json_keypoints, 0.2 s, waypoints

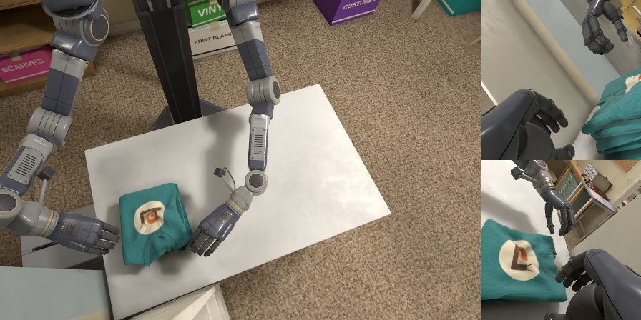R 580 -321 152, 5 8 -100, 52 85 10, 42, tips 15 19 124, 21 76 125, 4 77 126, -12 77 122, -27 79 110. L 675 -99 82, 34 -62 -71, -34 62 -71, 25, tips 15 -27 124, 21 -67 125, 4 -68 125, -12 -67 121, -27 -70 109. Base. Camera 787 -48 922, -34 16 -92, 33 94 4
{"right": {"points": [573.5, -331.1, 270.9, 564.0, -347.3, 148.5, 596.0, -294.8, 154.6], "thumb": [15.0, 19.4, 123.9], "index": [21.0, 75.8, 125.4], "middle": [4.3, 76.6, 125.5], "ring": [-12.3, 76.8, 121.7], "little": [-27.4, 78.7, 109.6]}, "left": {"points": [634.4, -24.9, 167.2, 666.9, -85.2, 66.1, 682.3, -113.4, 98.1], "thumb": [14.6, -26.9, 124.4], "index": [21.1, -67.0, 125.3], "middle": [3.7, -67.6, 125.3], "ring": [-12.2, -67.4, 121.2], "little": [-27.4, -69.5, 109.3]}, "base": [0.0, 0.0, 0.000]}

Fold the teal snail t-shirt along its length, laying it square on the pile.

{"right": {"points": [573.7, -341.5, 270.1, 568.3, -349.4, 147.1, 598.0, -300.8, 156.2], "thumb": [15.0, 23.4, 123.9], "index": [21.1, 74.2, 125.4], "middle": [4.3, 75.6, 125.5], "ring": [-12.3, 74.5, 121.7], "little": [-27.4, 76.7, 109.6]}, "left": {"points": [634.4, -24.6, 167.3, 667.0, -85.0, 66.2, 682.3, -113.1, 98.1], "thumb": [14.5, -27.3, 124.4], "index": [21.2, -66.5, 125.3], "middle": [3.8, -67.6, 125.3], "little": [-27.3, -69.7, 109.3]}, "base": [0.0, -0.1, 0.000]}
